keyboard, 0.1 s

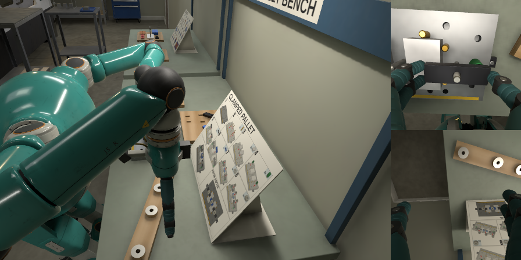R -45 403 350, 0 100 0, -17 0 99, 126, tips 0 -75 146, 12 74 147, -12 74 147. L -148 576 828, 5 100 1, 17 0 -99, 87, tips 0 53 145, 12 -50 147, -12 -51 147. Base. Camera 663, 2 56 83, 100 -3 0

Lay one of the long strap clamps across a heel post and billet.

L> f3 x15
